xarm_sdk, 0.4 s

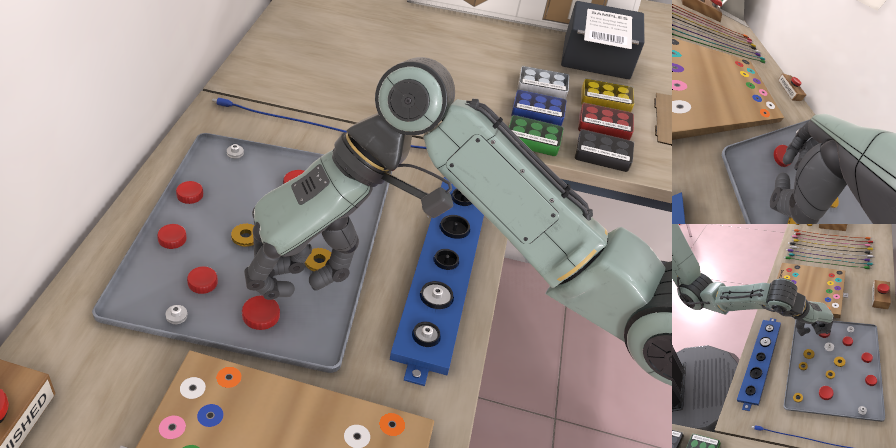R 534 -209 35, -1 0 -100, 97 26 -1, 6, tips 22 38 129, 24 75 130, 8 52 90, -13 48 79. Camera 563 356 681, -8 -72 -69, -100 6 5
arm.set_servo_cartesian([533.7, -208.5, 35.4, -179.3, -0.3, 105.0])
arm.set_gripper_position(47)
arm.move_thumb(22.0, 38.1, 128.9)
arm.move_index(23.9, 74.7, 130.4)
arm.move_middle(8.3, 52.4, 89.6)
arm.move_ring(-13.4, 48.5, 79.5)

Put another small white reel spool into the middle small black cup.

arm.set_servo_cartesian([632.0, -201.5, 34.5, -180.1, 0.0, 102.2])
arm.set_gripper_position(51)
arm.move_thumb(22.1, 37.8, 128.9)
arm.move_index(23.6, 74.5, 130.3)
arm.move_middle(8.3, 52.4, 89.8)
arm.move_ring(-13.4, 48.3, 78.9)
